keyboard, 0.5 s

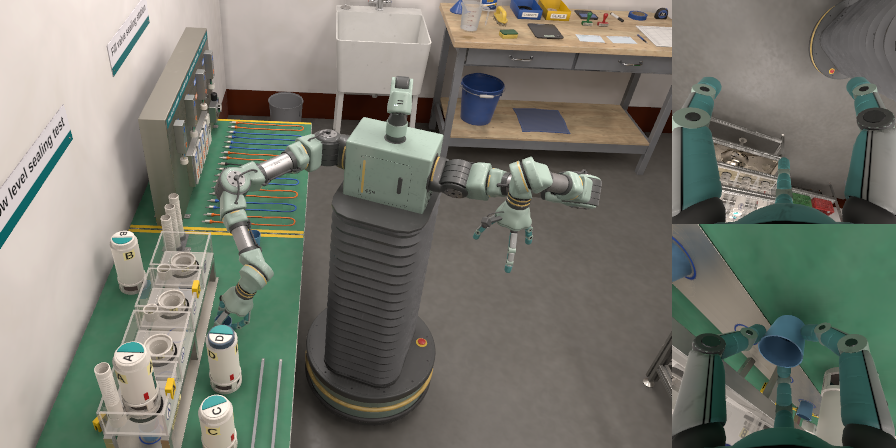R -275 1385 1221, -45 89 1, 44 23 -87, 46, tips 0 -31 146, 26 15 146, -27 16 146. L 506 1058 1232, 0 100 0, -81 0 58, 142, tips 0 82 147, 71 -41 147, -71 -41 147. Base. Camera 1447, 3 63 78, 100 -5 0

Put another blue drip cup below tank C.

R> a11 f6 x15
